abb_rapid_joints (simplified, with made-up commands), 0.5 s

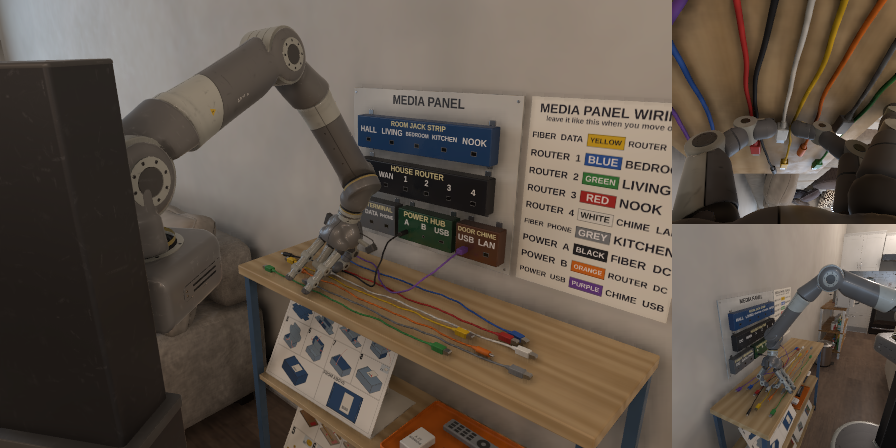R joints 17 62 -6 83 -128 -50 -9, 667 -140 7, 11 32 -94, -88 47 5, 17, tips 0 -21 158, 30 125 157, 0 19 159, -30 125 157. Torso joints 808. Base. Camera -561 -465 582, 92 23 -33, 23 -97 -3
MoveAbsJ [17.5,61.7,-6.1,83.0,-128.0,-49.8,-9.3], v10, fine, tool0;
g_MoveTo 16.5;
Set_thumb [0.0,-21.0,157.8];
Set_index [30.3,124.7,156.9];
Set_middle [0.0,18.8,159.2];
Set_ring [-30.3,124.7,156.7];
Set_torso [807.7];
Set_base [0.0,0.0,0.0];

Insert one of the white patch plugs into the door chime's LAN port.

MoveAbsJ [17.5,61.9,-6.1,82.9,-128.0,-49.7,-9.3], v10, fine, tool0;
g_MoveTo 11.1;
Set_thumb [0.0,-16.0,157.8];
Set_index [30.3,125.2,156.4];
Set_middle [0.0,19.6,160.3];
Set_ring [-30.3,123.9,157.5];
